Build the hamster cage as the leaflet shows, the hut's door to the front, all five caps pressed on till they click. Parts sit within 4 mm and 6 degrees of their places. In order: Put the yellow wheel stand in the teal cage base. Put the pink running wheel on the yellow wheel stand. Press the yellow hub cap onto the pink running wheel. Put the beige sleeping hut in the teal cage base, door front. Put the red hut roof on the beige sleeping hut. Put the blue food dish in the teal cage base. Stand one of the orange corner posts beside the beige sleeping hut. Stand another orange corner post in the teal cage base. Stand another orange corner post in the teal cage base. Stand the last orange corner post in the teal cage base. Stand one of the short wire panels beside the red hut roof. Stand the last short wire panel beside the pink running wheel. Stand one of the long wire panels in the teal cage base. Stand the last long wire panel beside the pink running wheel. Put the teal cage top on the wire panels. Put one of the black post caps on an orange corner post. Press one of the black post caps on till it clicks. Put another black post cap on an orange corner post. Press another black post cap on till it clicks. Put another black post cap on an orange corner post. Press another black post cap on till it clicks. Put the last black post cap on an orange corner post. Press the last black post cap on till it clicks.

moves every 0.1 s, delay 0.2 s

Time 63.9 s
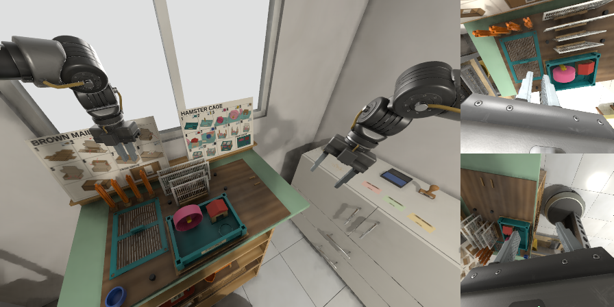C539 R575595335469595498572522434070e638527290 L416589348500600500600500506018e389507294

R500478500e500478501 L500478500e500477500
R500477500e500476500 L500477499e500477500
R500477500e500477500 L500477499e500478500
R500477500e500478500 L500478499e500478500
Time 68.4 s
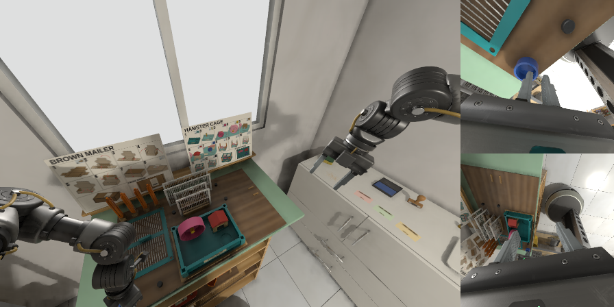C539 R575597335469595498572522434070e638528291 L417683272489598482585500447018e373583295

L499510497e496513490
L499505499e497507494
hold
hold
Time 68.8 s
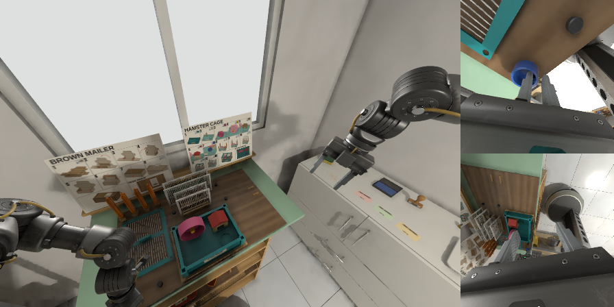C539 R575597335469595498572522434070e638528291 L417688270489598482585500447018e372589292

L501500500500500500482
hold
hold
hold
hold
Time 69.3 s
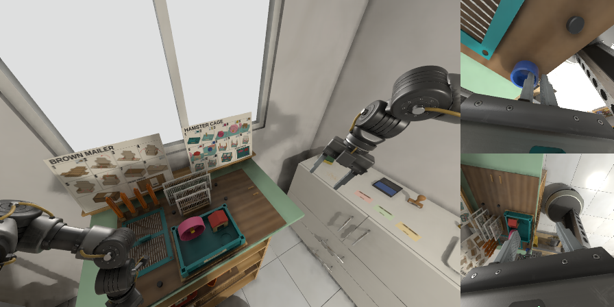C539 R575597335469595498572522434070e638528291 L416688270489598482585500447006e372589291

hold
L500492500500501500500
L502483501500503500500
L510473507500509499500
L520469514501516498500
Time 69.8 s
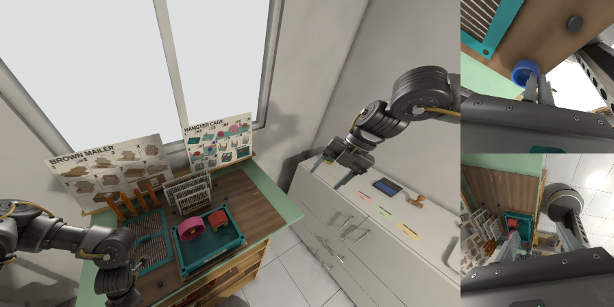C539 R575597335469595498572522434070e638528291 L417687270489598483584500446006e372589291

L529468521501524497500e532479535
R501500500 L535471525501530497500e545473543
L538474528500532498500e552471543
L539477528501533498500e552473537
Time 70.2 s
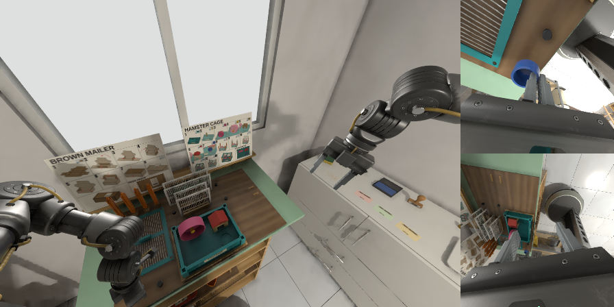C539 R575597335469595498572522434070e638528291 L425675276489598487569498428005e378583299

L541480529501533498500e556471532
L541485529501533498500e554474526
L542489530500532499500e552479520
L543493531500533499500
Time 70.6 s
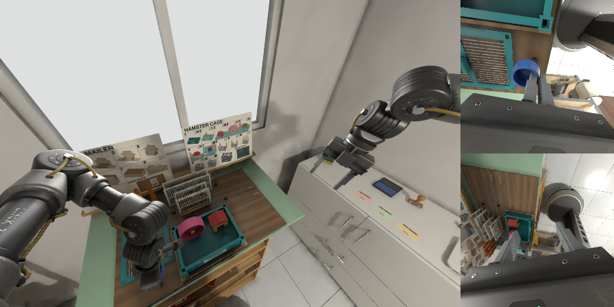C539 R575597335469595498572522434070e638528291 L440667287487599493532498405005e398572314

L544497532501533500500
L544501532501533500500
L543506530501532501500
L543510531501533502500
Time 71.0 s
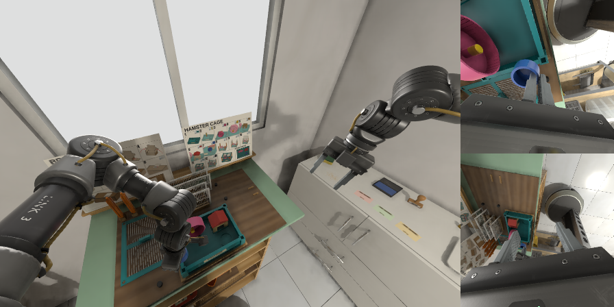C539 R575597335469595498572522434070e638528291 L456665299485599499489498401005e417566321

L542514530501533502500
L540518529500533503500e545507499
L538522528500532503500e543509497
L537524527500531503500e539514495
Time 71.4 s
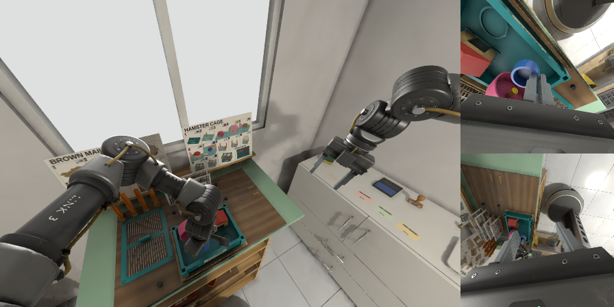C539 R575597335469595498572522434070e638528291 L472669311484599506448497415005e434567323

L533523524501528503500e534519493
L527520520501524503500
L519514514501517502500
L511509509500511501500e511510496
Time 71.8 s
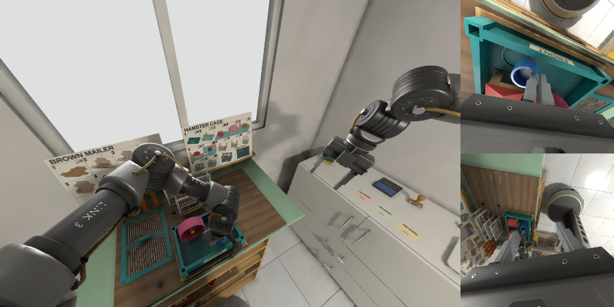C539 R575597335469595498572522434070e638528291 L486678321483598512419493442005e449572321

L505504504
hold
hold
hold
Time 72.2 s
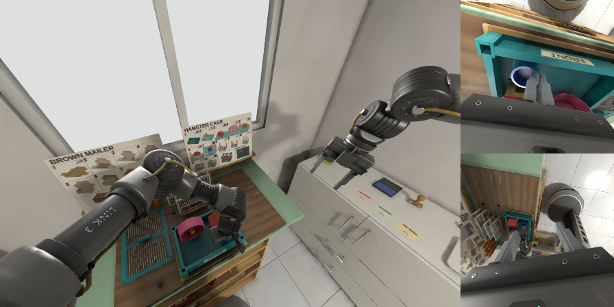C539 R574597335469595498572522434070e638528291 L490681325483598514412492453005e455576319

hold
L500507501
L500513501
L500513500
L501507500e498510498
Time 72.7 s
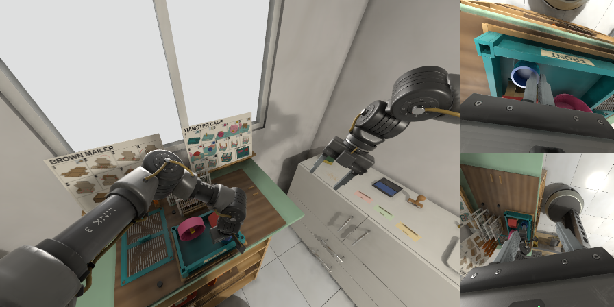C539 R575597335469595498572522434070e638528291 L490682325483598514412492453005e455577319

L501503501e498511498
L501501501e498510498
L502501501
hold
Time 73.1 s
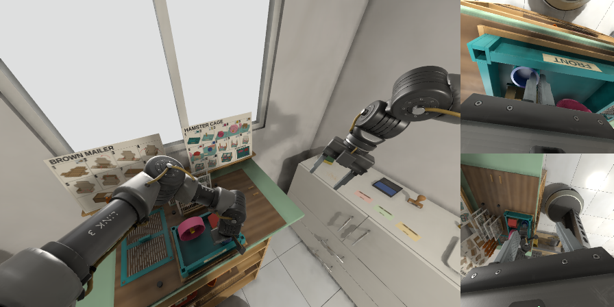C539 R575597335469595498572522434070e638528291 L491685325483598514412492453005e455581318

L501502501502500498500
L501503500503500496500
L500505500503500494500
L500505499503500494500
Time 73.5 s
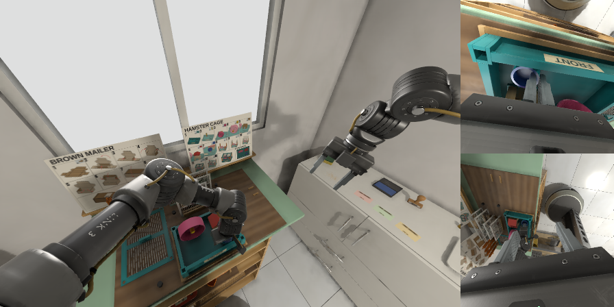C539 R575597335469595498572522434070e638528291 L491686325483597515412492453005e454582318

L499504499
L499503499501500498500
hold
hold
